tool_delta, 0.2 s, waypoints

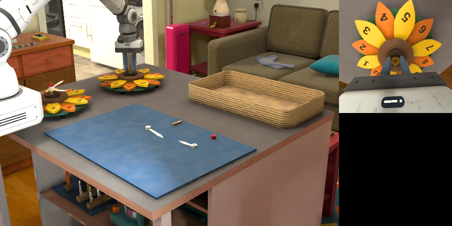R -181 544 1947, 1 100 0, -99 1 17, 24. Base. Camera 625, -1 36 93, 100 2 0

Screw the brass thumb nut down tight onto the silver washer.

R500501500500499504476
